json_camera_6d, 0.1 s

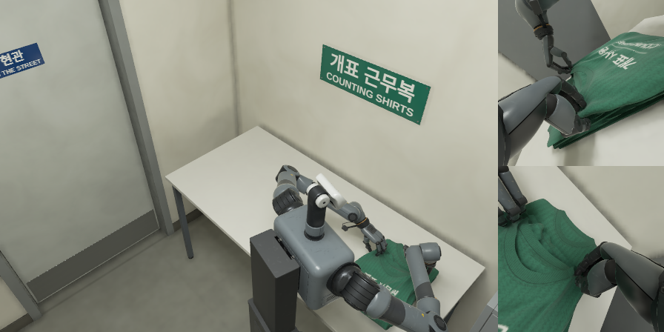R 739 478 1811, -18 88 45, 63 -24 74, 0, tips 18 44 121, 25 59 125, 6 58 124, -13 53 121. L 592 403 1951, 20 83 52, -70 -25 67, 24, tips 17 -26 123, 25 -66 125, 6 -67 124, -14 -65 121. Base. Camera 1668, -4 -75 -65
{"right": {"position": [0.739, 0.478, 1.811], "rotation": [-0.751, -0.419, 0.510, 0.633, -0.241, 0.735], "gripper": 0.000, "thumb": [0.018, 0.044, 0.121], "index": [0.025, 0.059, 0.125], "middle": [0.006, 0.058, 0.124], "ring": [-0.013, 0.053, 0.121]}, "left": {"position": [0.592, 0.403, 1.951], "rotation": [-0.687, 0.499, -0.528, -0.698, -0.248, 0.672], "gripper": 0.024, "thumb": [0.017, -0.026, 0.123], "index": [0.025, -0.066, 0.125], "middle": [0.006, -0.067, 0.124], "ring": [-0.014, -0.065, 0.121]}, "base": [0.000, 0.000, 0.000]}

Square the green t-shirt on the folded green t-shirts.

{"right": {"position": [0.739, 0.478, 1.811], "rotation": [-0.752, -0.419, 0.510, 0.633, -0.241, 0.736], "gripper": 0.000, "thumb": [0.020, 0.063, 0.111], "index": [0.024, 0.042, 0.118], "middle": [0.006, 0.051, 0.121], "ring": [-0.013, 0.053, 0.121]}, "left": {"position": [0.594, 0.404, 1.948], "rotation": [-0.687, 0.497, -0.531, -0.696, -0.241, 0.676], "gripper": 0.017, "thumb": [0.017, -0.029, 0.123], "index": [0.024, -0.062, 0.125], "middle": [0.006, -0.062, 0.124], "ring": [-0.014, -0.062, 0.121]}, "base": [0.000, 0.000, 0.000]}
